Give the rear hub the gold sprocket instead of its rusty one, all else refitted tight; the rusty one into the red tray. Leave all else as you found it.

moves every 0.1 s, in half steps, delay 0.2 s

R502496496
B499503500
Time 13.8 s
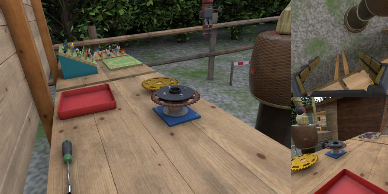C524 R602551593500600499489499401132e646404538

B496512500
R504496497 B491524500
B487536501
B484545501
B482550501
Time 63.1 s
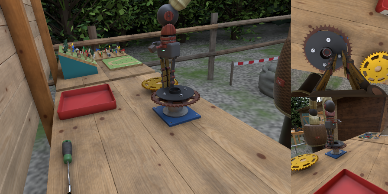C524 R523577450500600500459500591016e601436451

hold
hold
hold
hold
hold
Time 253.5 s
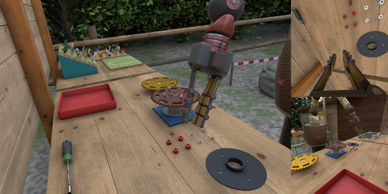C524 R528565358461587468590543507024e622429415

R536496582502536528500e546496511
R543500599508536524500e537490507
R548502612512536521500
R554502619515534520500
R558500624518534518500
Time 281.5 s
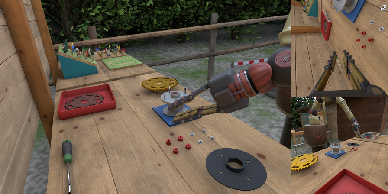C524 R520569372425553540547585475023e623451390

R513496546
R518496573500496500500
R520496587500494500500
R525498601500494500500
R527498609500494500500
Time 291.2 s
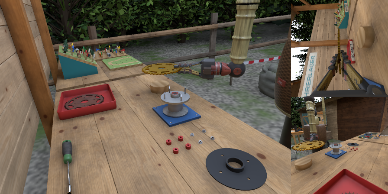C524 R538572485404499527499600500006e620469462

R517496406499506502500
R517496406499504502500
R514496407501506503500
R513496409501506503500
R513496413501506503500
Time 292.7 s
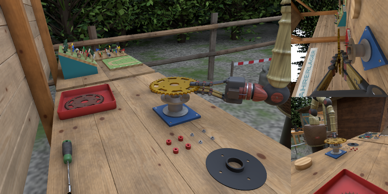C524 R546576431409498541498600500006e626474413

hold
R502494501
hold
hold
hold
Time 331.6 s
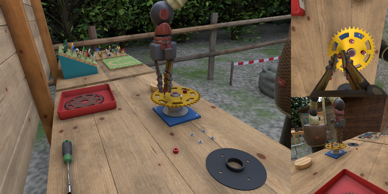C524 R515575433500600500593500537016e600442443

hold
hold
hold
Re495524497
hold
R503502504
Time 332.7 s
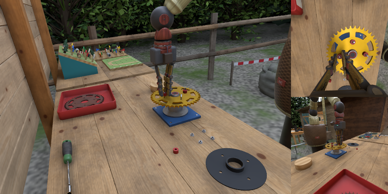C524 R515580433500600500593500537016e599445442

hold
hold
hold
hold
hold
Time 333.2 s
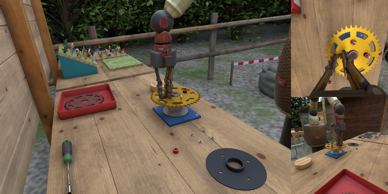C524 R515581433500600500593500537021e598446442

hold
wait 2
R502492501
R502486501
R502484501
R504482502
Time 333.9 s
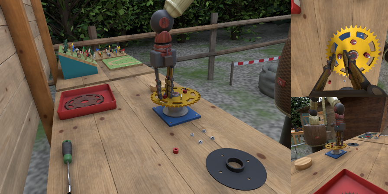C524 R515581433500600500593500537027e599446442

R504470502
R504450497
R503444470
R505450438
R509472407
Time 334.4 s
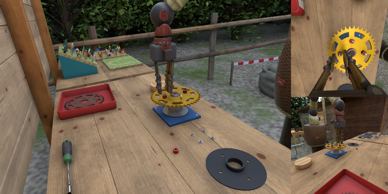C524 R515574433500600500593500537027e600442442

R508486391
R509498384
R507496384
R510496387
R510496387
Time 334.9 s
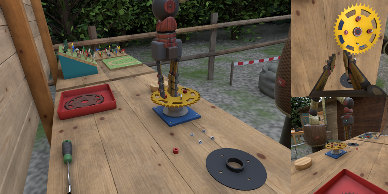C524 R517569405500600501593500537027e603441428

R512504388
R507514393
R506544419
R506572452
R504584482
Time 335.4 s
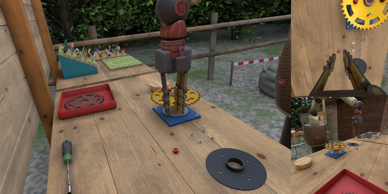C524 R518573378500600501593500537027e602450414

R503576499
R502562505
R502550505
R501536503
R505526503
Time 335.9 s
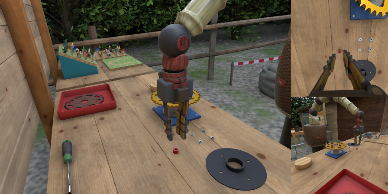C524 R518592375500600500593500537027e599462411

R504510502
hold
hold
hold
hold
hold
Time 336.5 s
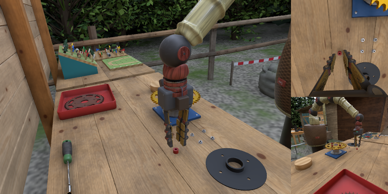C524 R518596375500600500593500537027e598465410

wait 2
R502510501
R502524501
R504534502
R501526503
R503520504
R503512504
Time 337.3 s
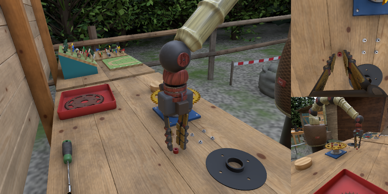C524 R518600375500600500593500537027e597468410

R504504502
hold
R502496501
R502496501499500502485
hold
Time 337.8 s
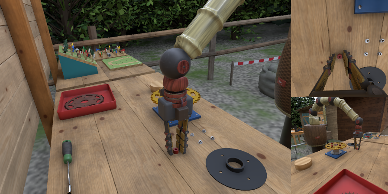C524 R518604375500600500593500537027e597471410

hold
hold
hold
hold
hold
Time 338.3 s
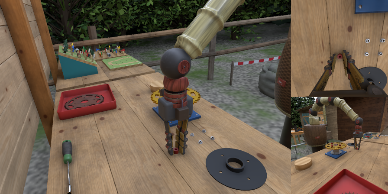C524 R518604375499600500593501537016e597471410

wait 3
R503474504
R503450504
R502422501
R505410503
R504392502
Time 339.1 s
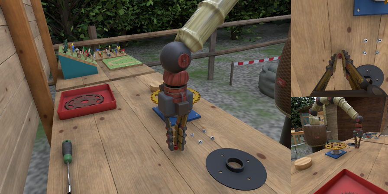C524 R518596375499600500593501537016e598464411

R504384506
R508390526
R516408554
R524442585
R529472605
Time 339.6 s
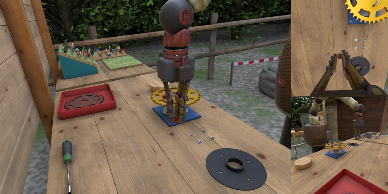C524 R519573378499600500593501537016e603450413

R532494618
R532496618
R531496610
R530496603
R526498593
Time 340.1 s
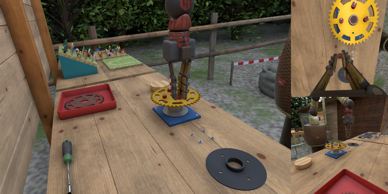C524 R527568407499600499593501537016e608434430

R523500582
R518508564
R513518546
R508522524
R505520509
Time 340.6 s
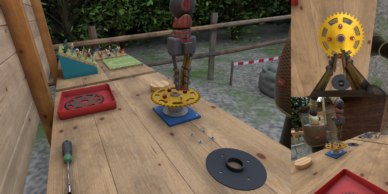C524 R532570425499600499593501537016e610430439

R504512502
hold
hold
hold
hold
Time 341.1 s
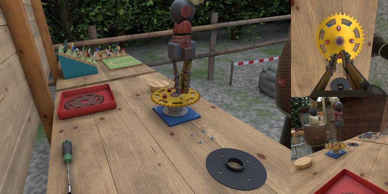C524 R532574426499600500593501537016e609432439

hold
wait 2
R504498502
R504502502
R503506504
R501508503
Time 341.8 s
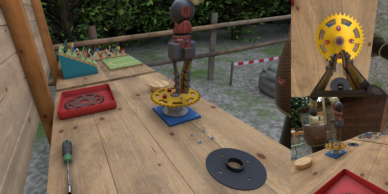C524 R532574426499600500593501537016e609432439

R501508503
R502506501
R502502501
hold
hold
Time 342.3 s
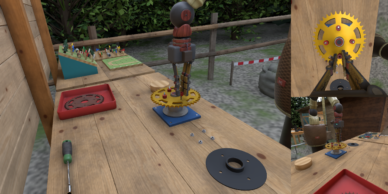C524 R532577427499600500593501537016e608434439

R504508502
R504518502
R504524502
R501516503500500500511
R501508503
hold
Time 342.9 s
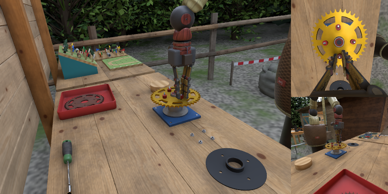C524 R532581426500600500593500537016e606437439

R504498502
hold
hold
hold
hold
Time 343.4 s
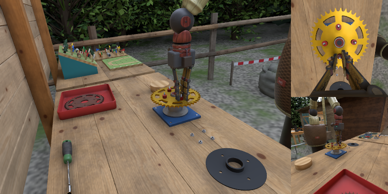C524 R531581427500600500593500537016e606437438

hold
hold
hold
hold
R504490502
R504480502
